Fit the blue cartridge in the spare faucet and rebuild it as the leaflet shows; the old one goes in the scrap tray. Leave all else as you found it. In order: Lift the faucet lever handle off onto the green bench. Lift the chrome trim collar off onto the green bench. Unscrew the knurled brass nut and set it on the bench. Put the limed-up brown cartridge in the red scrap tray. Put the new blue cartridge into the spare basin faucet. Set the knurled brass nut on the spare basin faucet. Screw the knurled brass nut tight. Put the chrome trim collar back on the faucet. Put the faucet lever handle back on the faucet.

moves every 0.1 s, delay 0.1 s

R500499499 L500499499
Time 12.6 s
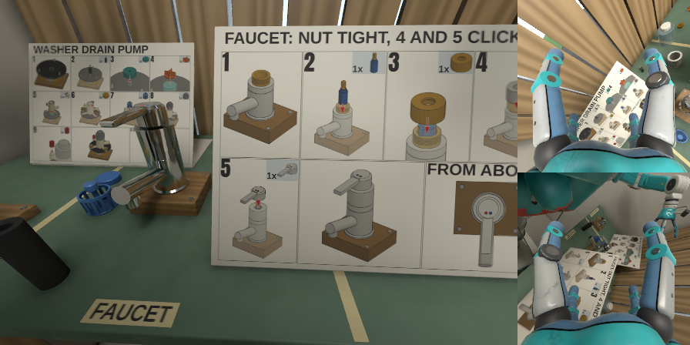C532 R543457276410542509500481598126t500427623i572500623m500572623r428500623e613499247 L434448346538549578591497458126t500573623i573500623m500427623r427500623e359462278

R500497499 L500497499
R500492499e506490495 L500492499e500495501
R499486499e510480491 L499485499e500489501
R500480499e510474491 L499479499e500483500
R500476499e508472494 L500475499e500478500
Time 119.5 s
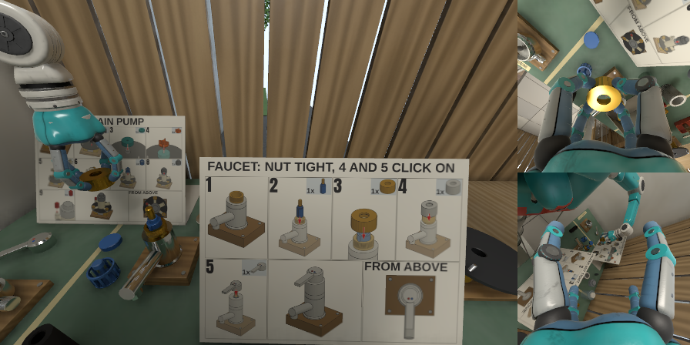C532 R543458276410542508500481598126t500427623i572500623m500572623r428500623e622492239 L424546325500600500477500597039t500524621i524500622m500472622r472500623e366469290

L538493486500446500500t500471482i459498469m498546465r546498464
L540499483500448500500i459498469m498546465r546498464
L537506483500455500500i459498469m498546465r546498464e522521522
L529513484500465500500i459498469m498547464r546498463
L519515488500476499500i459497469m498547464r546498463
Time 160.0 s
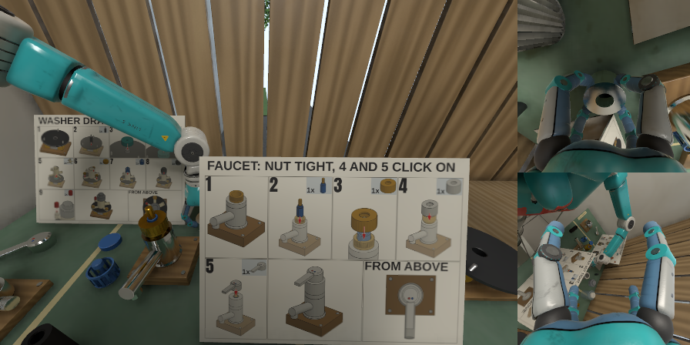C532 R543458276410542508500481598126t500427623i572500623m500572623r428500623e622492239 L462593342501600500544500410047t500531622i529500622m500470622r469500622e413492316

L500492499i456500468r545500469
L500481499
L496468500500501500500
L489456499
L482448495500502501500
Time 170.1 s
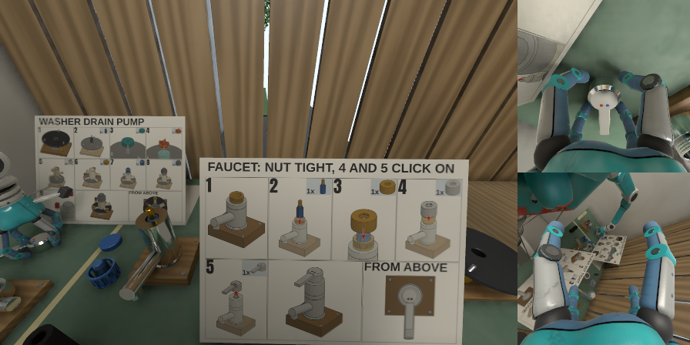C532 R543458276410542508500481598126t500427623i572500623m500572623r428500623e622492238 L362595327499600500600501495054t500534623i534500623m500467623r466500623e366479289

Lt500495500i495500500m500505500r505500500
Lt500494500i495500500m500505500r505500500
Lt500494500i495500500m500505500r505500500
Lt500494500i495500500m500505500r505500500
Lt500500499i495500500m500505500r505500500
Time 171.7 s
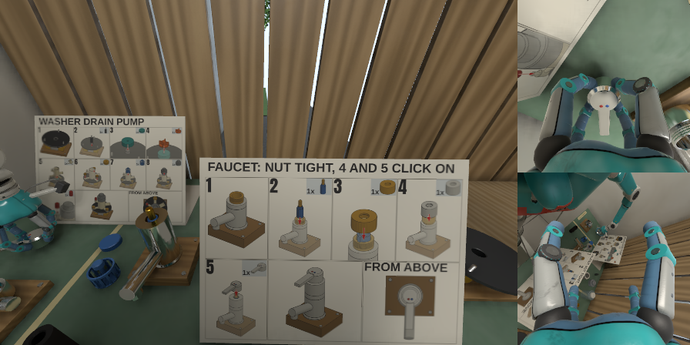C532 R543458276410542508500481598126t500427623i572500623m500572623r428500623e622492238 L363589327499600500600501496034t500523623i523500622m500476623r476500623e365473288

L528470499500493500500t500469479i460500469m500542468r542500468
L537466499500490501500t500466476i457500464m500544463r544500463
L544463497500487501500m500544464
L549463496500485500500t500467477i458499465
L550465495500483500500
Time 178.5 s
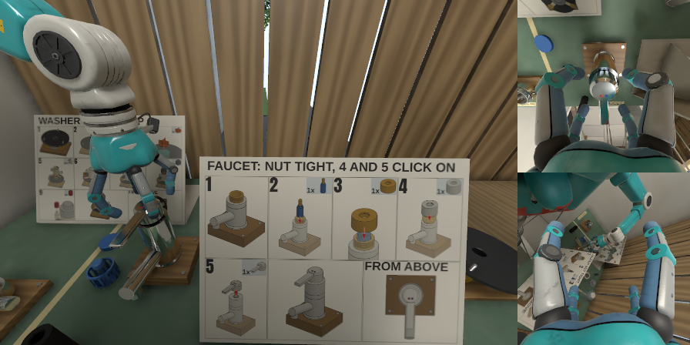C532 R543458276410542508500481598126t500427623i572500623m500572623r428500623e622492239 L447550315500600502573499568071t500542623i542500623m500457623r457500623e385459306

L488465520519500498500
L484464526525500497500
L482464527526500497500
L485468523521500497500
L491474516514500498500
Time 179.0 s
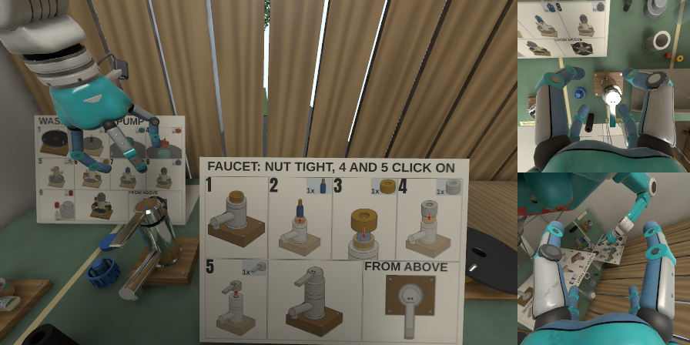C532 R543458276410542508500481598126t500427623i572500623m500572623r428500623e622492239 L440532328504592538573471562071t500542623i542500623m500457623r457500623e372452293

L496483509507500499500
L499492503503500500500
hold
hold
hold
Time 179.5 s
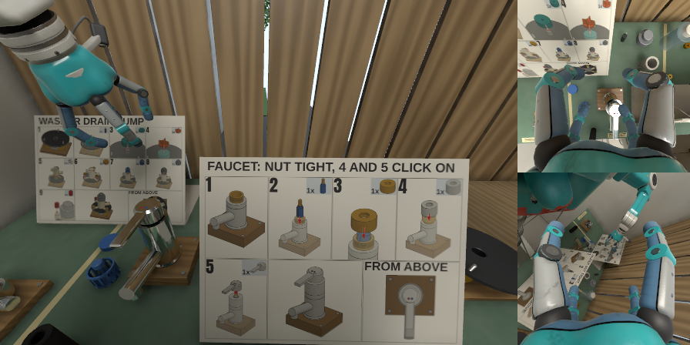C532 R543458276410542508500481598126t500427623i572500623m500572623r428500623e622492239 L439526332506588547572464559071t500542623i542500623m500457623r457500623e371451291

hold
hold
hold
hold
hold
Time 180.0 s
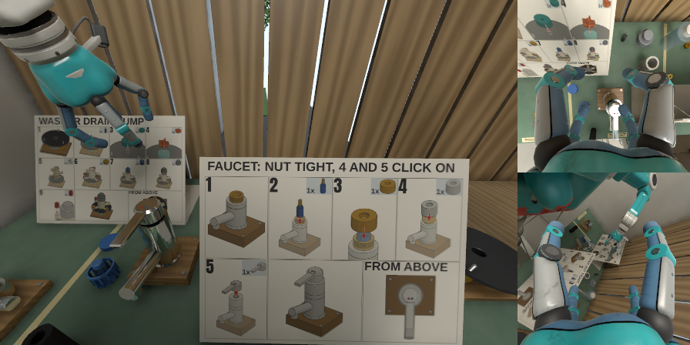C532 R543458276410542508500481598126t500427623i572500623m500572623r428500623e622492239 L439526332506588547572464559071t500542623i542500623m500457623r457500623e371451291

hold
hold
hold
hold
hold
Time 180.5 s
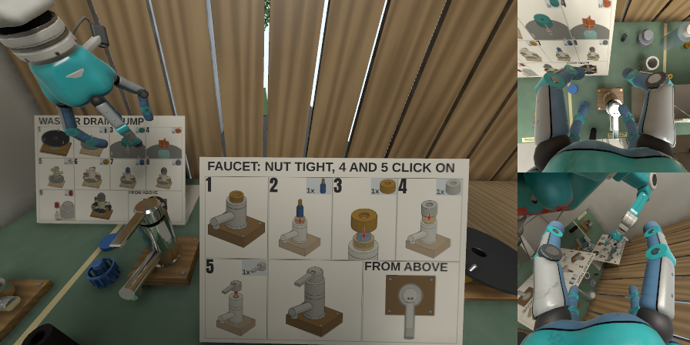C532 R543458276410542508500481598126t500427623i572500623m500572623r428500623e622492239 L439526332506588547572464559071t500542623i542500623m500457623r457500623e371451291

done
